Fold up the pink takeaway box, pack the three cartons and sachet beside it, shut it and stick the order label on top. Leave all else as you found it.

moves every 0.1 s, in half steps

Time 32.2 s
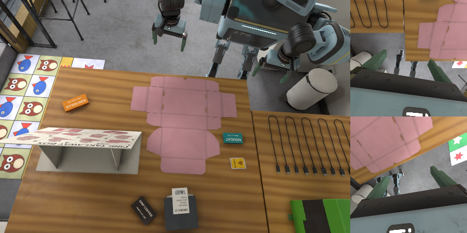C565 R507667408500600500403500524110e491618483 L611668375500600499403500525110e687630379

hold
R500494500 L500494500e497510494
R500480502e504478503 L500480502e490522485
R500462502e507460505 L500464502e486520484
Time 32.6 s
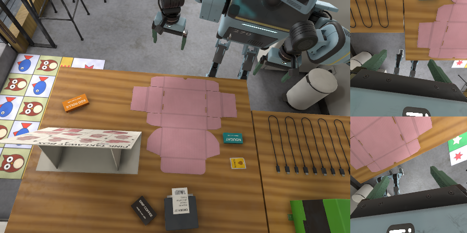C565 R507664408500600500403500524110e491616484 L611665375500600499403500525110e686632377

R500452500e509452505 L500452500498500500500e483508490
R500450500498500500500e510452503 L500450500e483498494
R500456500e506458503 L500458500e486492496
R500462500e504460499 L500462500e488488498
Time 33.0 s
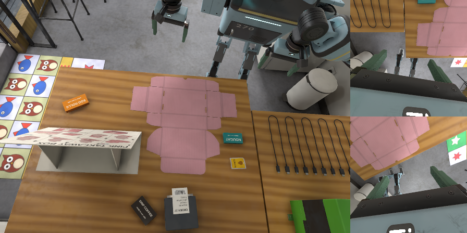C565 R507653408500600499403500524110e493606485 L611654375500600498403500525110e682632376

R500468498502500500500e505460497 L500468500e488490498
R500478498e503464496 L500480498502500500500e492494499
R500494498 L500496498e498502498
hold
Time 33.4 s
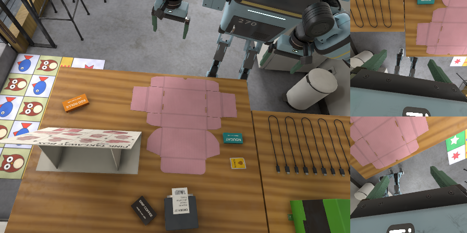C565 R507649408500600500403500524110e494598484 L611651375500600500403500525110e681630375

hold
hold
hold
hold
B500497501
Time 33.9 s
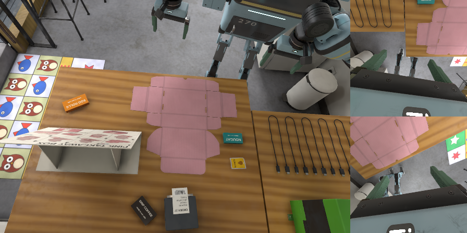C565 R507649408500600500403500524110e494599484 L611651375500600499403500525110e681631375

B501493501
B502490502
B503486502
B503482503
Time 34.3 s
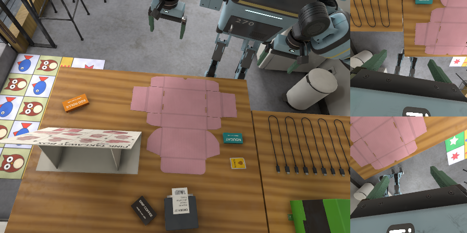C565 R504649407500600500403500524110e489599484 L608651375500600499403500525110e677631376

B504479504
B504476505
B504474505
B505471505
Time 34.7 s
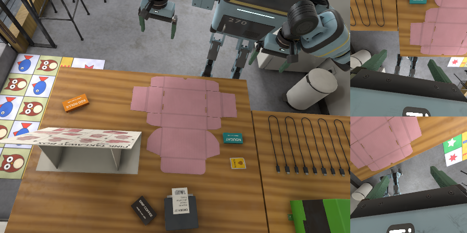C565 R494649406500600500403500522110e479599483 L599651376500600499403500523110e668631378

B506469506
B506467506
B506465506
B506463507
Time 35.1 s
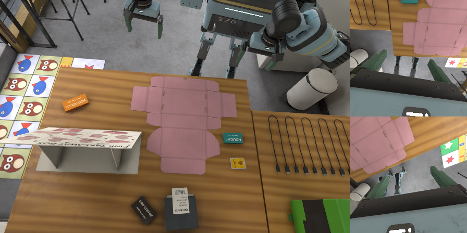C565 R481649405500600500402500521110e464599481 L586651376500600499402500522110e655631379

B507463507
B507462507
B507462507
B507463507
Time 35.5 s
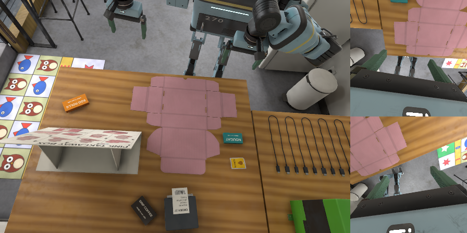C565 R466649403500600500402500518110e447599479 L571651376500600499402500520110e641631381

B506463507
B506464507
B506466506
B506467506
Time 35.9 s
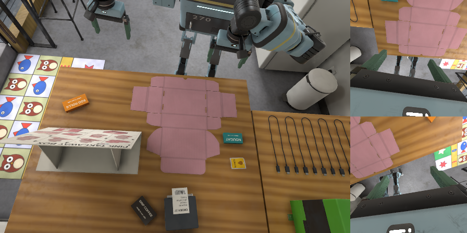C565 R451649401500600499401500516110e432599476 L557651377500600499402500517110e627631383

B506469506
B505472505
B504474504
B504477504
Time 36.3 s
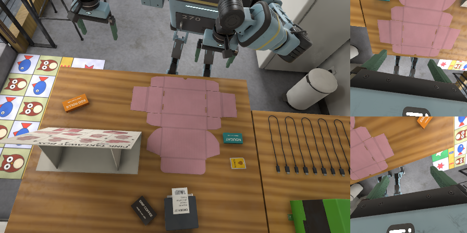C565 R440649399500600500401500515110e419599474 L546651376500600499401500516110e616631384

B504480504
B503484503
B502487503
B501491502
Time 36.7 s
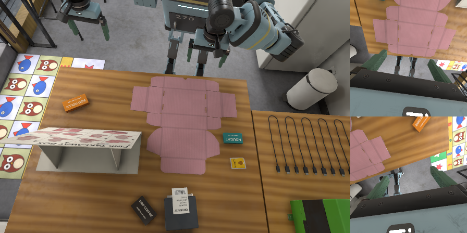C565 R433650398500600500401500514110e411599472 L540651376500600499401500515110e609631384

B501494501
hold
hold
hold
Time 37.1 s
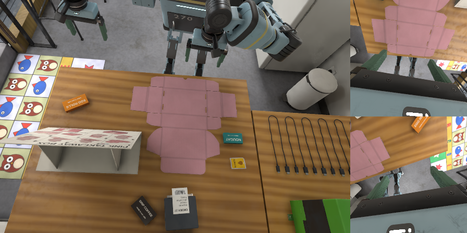C565 R431649398500600500401500514110e410599472 L538651376500600499401500515110e608631384

hold
hold
hold
hold
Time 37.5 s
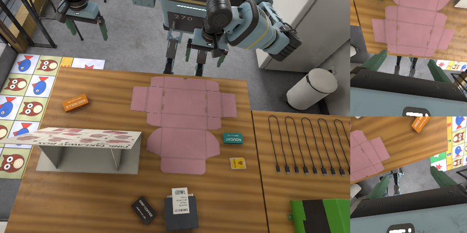C565 R432649398500600499401500514110e410599472 L538651376500600499401500515110e608631384

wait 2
R498500500498502500500
R494500501496506497500
R488500502495510495500
R484500502493514495500
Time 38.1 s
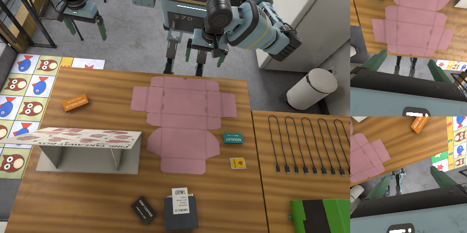C565 R430649398502600497402502518110e408600474 L538651376500600499401500515110e608631384

R482500502491518493500
R480502501489522492500
R478502501487526490500e484522532
R478504501486528486500e481528536
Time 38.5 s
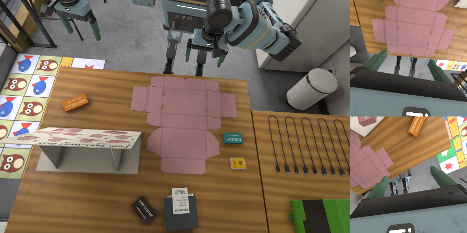C565 R426650398507599488406510533110e405605480 L538651376500600499401500515110e608631384

R478506499484530484500e477538537
R478508497482532481500e475548537
R481510493483534477500e477550535
R485512490483534475500
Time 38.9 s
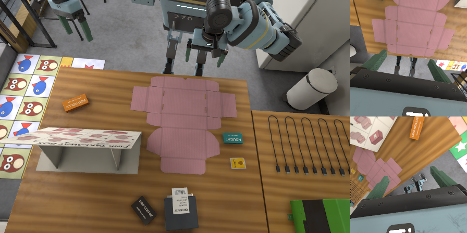C565 R421651398516595472420529553110e400614488 L538651376500600499401500515110e608631384

R492512487482534471500
R499512480482534467500e477574519
R507512475485532466500e482570512
R518510470485528464500e484578502
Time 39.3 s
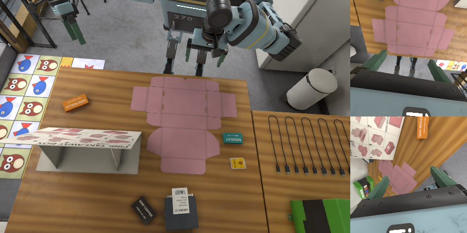C565 R420654394529584454446554565110e395630492 L538651376500600499401500515110e608631384

R527510463485524460500e486586488
R536508458487520460500e489582476
R546510456491514460500e494578467 Le500502502
R557510455495508463500e498572455
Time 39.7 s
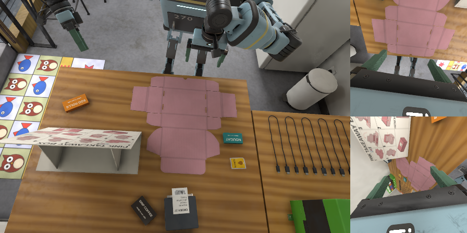C565 R428656385544568442476572565110e393648487 L538651376500600499401500515110e608631384

R565514454498500469500e504568444
R572522457501492478500e509564433
R578530460504484486500e514552427
R585538465505476497500e519540420
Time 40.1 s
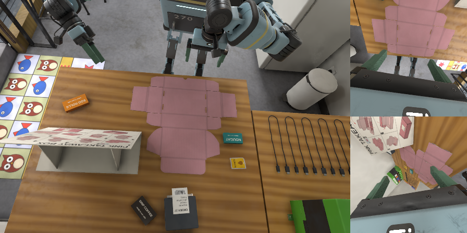C565 R443661375559559445486574565110e394662473 L538651376500600499401500515110e608631384

R589540470505470505500e524528416
R590542476507466511500e528520413
R589542482506464515500e529508417
R586540488504462519500e533498418
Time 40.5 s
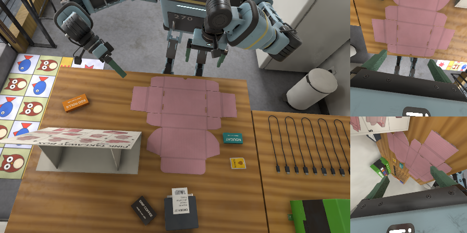C565 R463670369566566464465570563110e400667454 L538651376500600499401500515110e608631384

R584534491503462523500e535488420
R581532497502462527500e539480423
R573528500502464529500e540472427
R564524501500464528500e541466433
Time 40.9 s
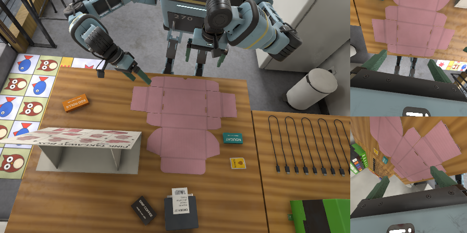C565 R481677368560579484436559549110e409663436 L538651376500600499401500515110e608631384

R556524502500466530500e543464437
R548520503500470532500e542458445
R538516503500472532500e543458449
R528512502498474532500e540458459
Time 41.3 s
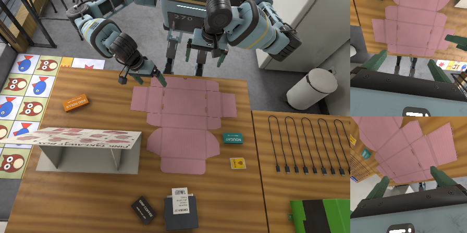C565 R492682369541591497414540531110e418654423 L538651376500600499401500515110e608631384

R522512503498476530500e539458463
R516508500498478528500e534456472
R508506499498482528500e534458476
R504502499496486526500e531462480
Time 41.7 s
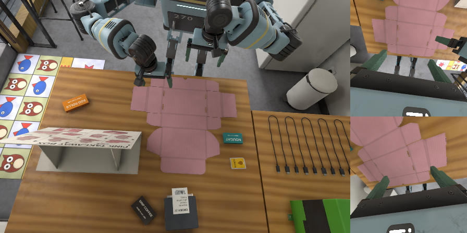C565 R496684369520598501403520515110e427644417 L538651376500600499401500515110e608630384

R502504498497488522500
R500500498497488520500e526472485
R498500498500490516500
R498498498500494512500
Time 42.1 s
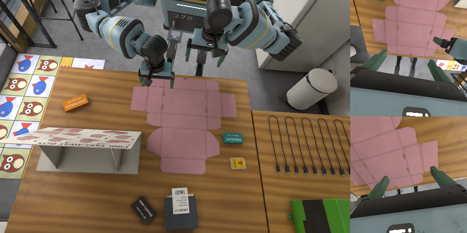C565 R496684368505600500400505506110e432638413 L538651376500600499401500515110e608630384

R498500498499496510500e513484494
hold
R500500500500500502500
hold
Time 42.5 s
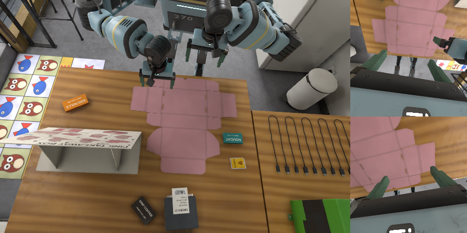C565 R496684368500600500400500504110e434636413 L538651376500600499401500515110e608631384

R500500500
hold
R500500500500500500470 L502502500500500500465
R508508501 L511522508e526498504
R518518500 L524550515500498502500e552498507
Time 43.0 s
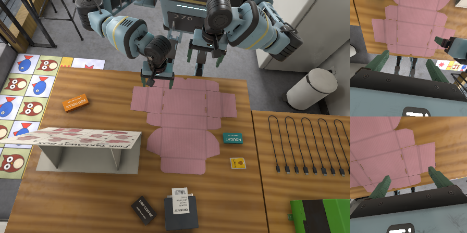C565 R496685368500600500400500504093e434637412 L539653377500600499401500515092e610630385

R530530500 L541578526500496502500e577496515
R536538499 L552598533499494504500e588510518
R540548501 L557604538501494504500e583540515
R544552500e517512492 L559604540503494505500e576556517
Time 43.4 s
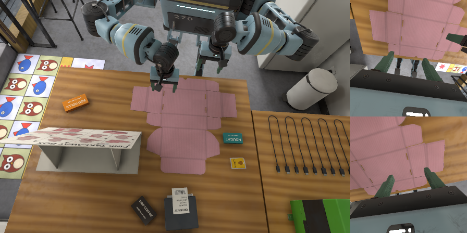C565 R504693368500600500400500504080e439641409 L550673384497600499401498511075e627634388

R549554499e535526483 L561604543502494502500
R549552497500498500500e537532483 L565604543502492502500
R541552497 L563604541501494504500
R527552498 L557604538501496504500e565568541
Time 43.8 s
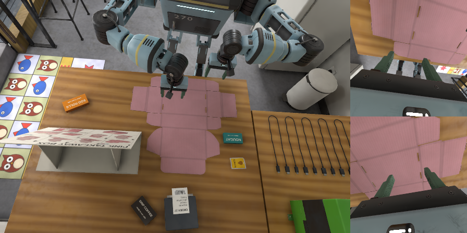C565 R514705367500600500400500503080e447646405 L564697392495600500400495506075e644647394

R512550500 L541598528
R504542499 L522586515500498500500
R502528500 L509552507
L504518503
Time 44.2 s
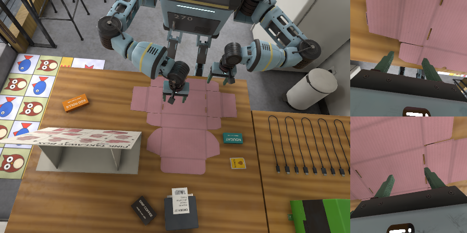C565 R516714367500600500400500503080e449651405 L570714397494600500400494504075e651658400

hold
hold
R500514500 L498514498
R502530500 L498530498
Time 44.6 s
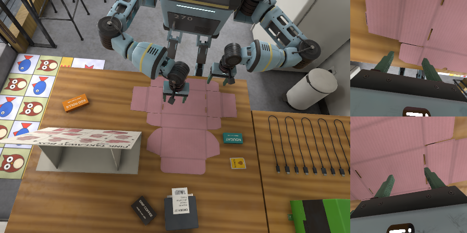C565 R516715367500600500400500503080e449652405 L570716396494600500400494504075e651659400

R502538500 L498536500
R502536500 L500532500
R502532500 L500530502
R500526500 L500526502
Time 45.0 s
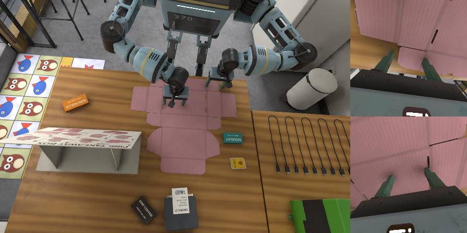C565 R516723367500600500400500503080e450657405 L570723396494600500400494504075e650663400

R500516500 L500516500
hold
hold
R500516502 L490508501
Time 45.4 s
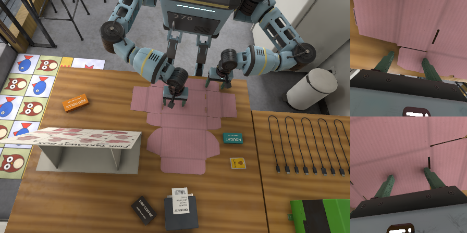C565 R516724367501600500400501503080e450657405 L570724396495600499400495504075e649663400

R500520502 L482506500
L478504499
L480502499
L488500498
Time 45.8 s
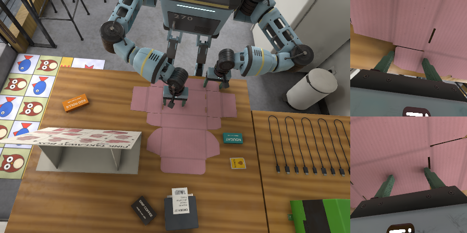C565 R516724367501600500400501503080e450657405 L567724397496600500400496504076e647664398

L494494499501500504500
L492484499
L490474499
L486464498e493478491
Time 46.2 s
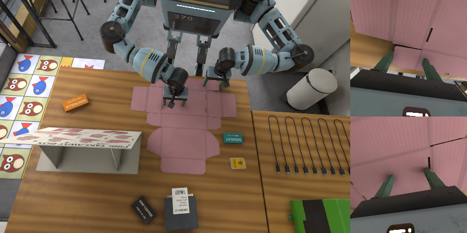C565 R516724367501600500400501503080e450657405 L566721397495600500400495503077e646663397

Re504500499 L478456499e486474486
L466454499e472478480
L456456498e461480474
L444464498
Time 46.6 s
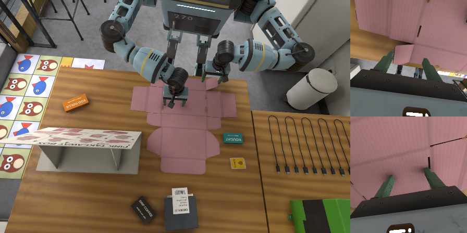C565 R516724367501600500400501503080e450656405 L561711397496600500400496503077e641657393

L436474499499500506500
L432486499499500520500
L432496499502502533500
L438512498501502538500
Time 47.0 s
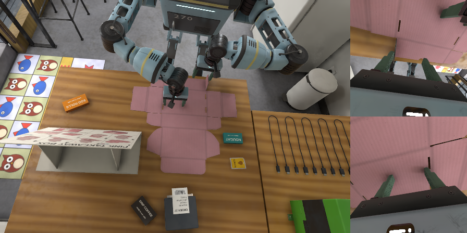C565 R516724367501600499400501503080e450656405 L547705398485599500401485503075e633657389

L446526499501500538500
L458540498503500539500
L466542497501500536500
L476542499501500522500
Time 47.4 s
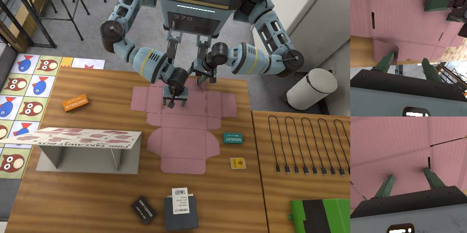C565 R516724367501600500400501503080e450656405 L537712398459591501409459503075e637668393

L486538500
L500500498500502500500
L517454494499502494500e505462493
L534426476498506482500e498432484
